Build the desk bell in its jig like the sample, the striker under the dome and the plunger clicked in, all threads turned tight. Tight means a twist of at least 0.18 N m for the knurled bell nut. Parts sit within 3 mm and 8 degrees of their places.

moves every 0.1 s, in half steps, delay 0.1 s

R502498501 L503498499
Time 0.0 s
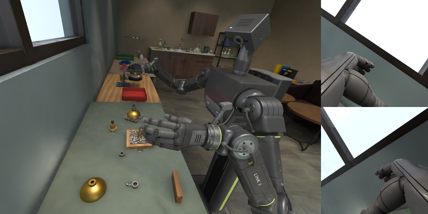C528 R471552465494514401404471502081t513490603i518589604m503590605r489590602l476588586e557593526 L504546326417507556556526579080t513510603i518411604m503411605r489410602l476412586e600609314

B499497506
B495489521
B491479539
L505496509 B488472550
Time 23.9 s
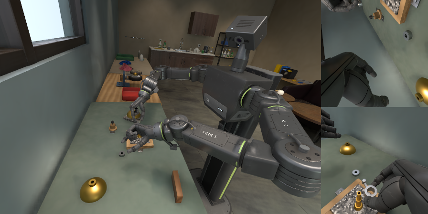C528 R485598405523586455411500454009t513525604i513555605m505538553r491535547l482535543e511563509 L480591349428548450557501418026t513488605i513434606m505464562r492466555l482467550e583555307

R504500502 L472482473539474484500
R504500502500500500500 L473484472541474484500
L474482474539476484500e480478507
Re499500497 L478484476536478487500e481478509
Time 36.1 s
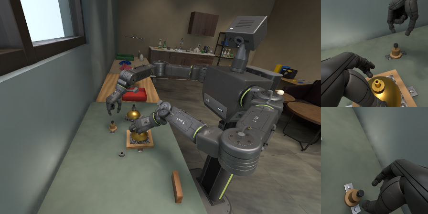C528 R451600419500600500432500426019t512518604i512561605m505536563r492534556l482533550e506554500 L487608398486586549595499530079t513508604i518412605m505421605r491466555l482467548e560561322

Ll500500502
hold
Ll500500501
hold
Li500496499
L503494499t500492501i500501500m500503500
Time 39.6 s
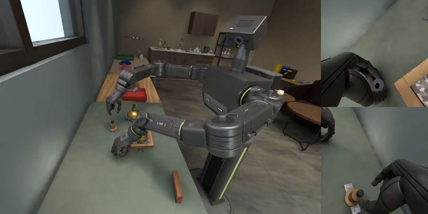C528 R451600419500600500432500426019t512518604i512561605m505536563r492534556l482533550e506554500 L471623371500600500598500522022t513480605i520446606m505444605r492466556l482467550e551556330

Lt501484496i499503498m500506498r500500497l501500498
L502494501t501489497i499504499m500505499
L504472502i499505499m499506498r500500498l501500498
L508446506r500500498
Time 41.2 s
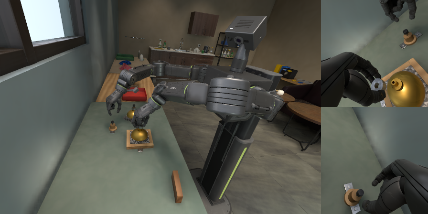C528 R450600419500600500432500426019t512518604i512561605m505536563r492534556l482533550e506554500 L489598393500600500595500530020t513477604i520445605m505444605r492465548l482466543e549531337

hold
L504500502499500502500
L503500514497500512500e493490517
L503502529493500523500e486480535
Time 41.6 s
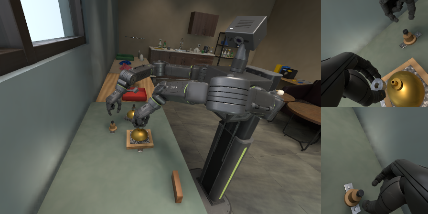C528 R450600419500600500432500426019t512518604i512561605m505536563r492534556l482533550e506554500 L489598393500600500595500530020t513477604i520445605m505444605r492465547l482465542e549530338

L503508536490500529500e480484544
L503512534490502529500
L504514523494502519500
L503512510
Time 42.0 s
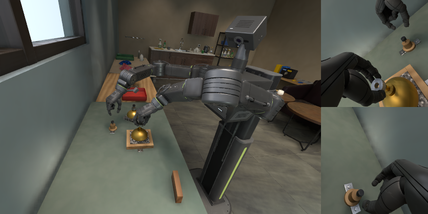C528 R450600419500600500432500426019t512518604i512561605m505536563r492534556l482533550e506554500 L488600398485599495594516529020t513477604i520445605m505444605r492465547l482465542e546528344

L503510503
L503506499
L501504498
hold
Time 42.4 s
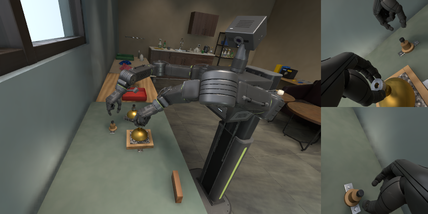C528 R450600419500600500432500426019t512518604i512561605m505536563r492534556l482533550e506554500 L488601399483598494594518529020t513477604i520446605m505444605r492465547l482465542e545529345

L498502499
L498502499
L498502499504500491500
L499502497505500483500
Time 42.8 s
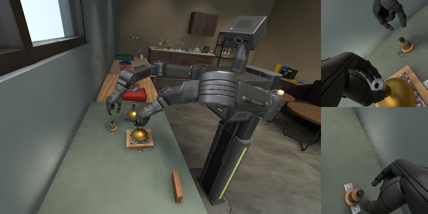C528 R450600419500600500432500426019t512518604i512561605m505536563r492534556l482533550e506554500 L488602399483598494594518529020t513477604i520446605m505444605r492465547l482465542e545530345

L499500497508500475500
L499500497509500473500
hold
L500500500505500489500m500507497r499499499
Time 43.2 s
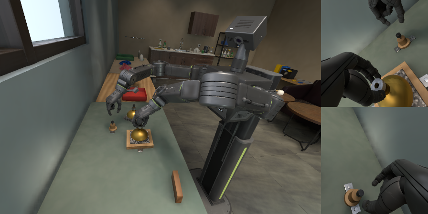C528 R450600419500600500432500426019t512518604i512561605m505536563r492534556l482533550e506554500 L487603399496600498595504530020t513477604i520446605m505444605r492465547l482465542e545530344

hold
hold
L503498499
hold
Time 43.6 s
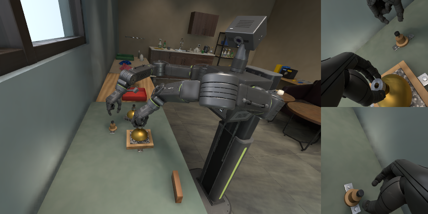C528 R450600419500600500432500426019t512518604i512561605m505536563r492534556l482533550e506554500 L487603399499600500596501530019t512477604i520446605m505444605r491464547l482465542e545530344

L503500499500506500500t501486496i499506498m500508497
L503506497500516500500e504502491
L504508495501544498500t502485496
L503506497501582498500e529500451
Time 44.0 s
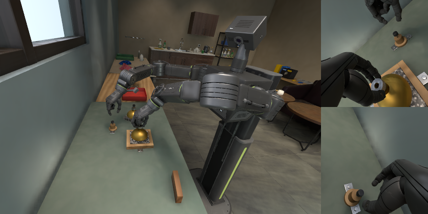C528 R450600419500600500432500426019t512518604i512561605m505536563r492534556l482533550e506554500 L487603399500600500597501525019t513477604i520446605m506444605r491464547l482465542e546530343

L503502497501610498500
L505500498500624500500t500485496
L503500497502626501500
L501500498501622503500
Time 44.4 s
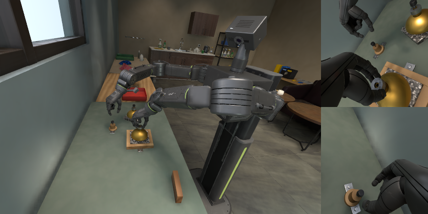C528 R450600419500600500432500426019t512518604i512561605m505536563r492534556l482533550e506554500 L488604398502600499594498467019t514476604i520445605m506444605r491464547l482465542e550530336

L501500498503616503500
L501498498503620503500
L501500498504628500500
L501500498504636500500
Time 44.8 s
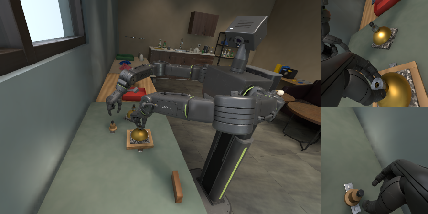C528 R451600419500600500432500426019t512518604i512561605m505536563r492534556l482533550e506554500 L488604398500600498554498416019t514476605i520445605m506444605r491464547l482465542e552538330

L502500501505638498500t498488496m499507497
L504498502504610500500t499495499i500503499m500503499e455546568
L504498502504568500500t499500500i499500500m500499500
L504498502503496499500t500501500i500499500
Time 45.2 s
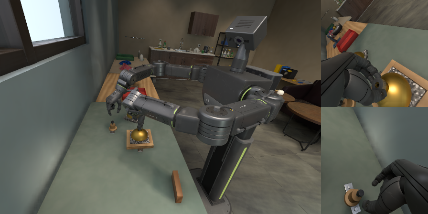C528 R450600419500600500432500426019t512518604i512561605m505536563r492534556l482533550e506554500 L487604398500600499488499401020t515477605i520444605m505444605r491464547l482465542e546552337

L504500502500430500500t499501500i500498500m500498500e527480455
L504500500500384500500t499502500i500497500m500497500
L504498500500366500500t499504500i500495500m500495500e540420449
L506496500504366502500t499505500r500500501l500500502
